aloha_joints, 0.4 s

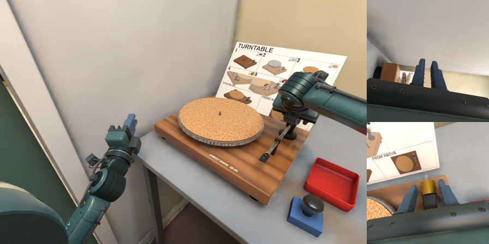R joints 91 10 -88 63 45 -78 -105, 698 -80 111, 69 -23 -69, -31 -95 0, 46. L joints -16 17 9 132 -44 -31 -31, 453 379 115, 91 37 21, -21 -3 98, 14. Torso joints 245. Base. Head 26 34. Camera 110 38 413, 75 36 -55, 43 -90 0
[-0.271, 0.303, 0.152, 2.312, -0.773, -0.536, -0.540, 0.12, 1.584, 0.169, -1.544, 1.098, 0.792, -1.361, -1.827, 0.41, 0.245, 0.000, 0.000, 0.000, 0.448, 0.587]

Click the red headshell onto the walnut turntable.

[-0.271, 0.304, 0.151, 2.313, -0.773, -0.537, -0.541, 0.12, 1.650, 0.209, -1.516, 1.159, 0.821, -1.442, -1.864, 0.37, 0.245, 0.000, 0.000, 0.000, 0.448, 0.587]
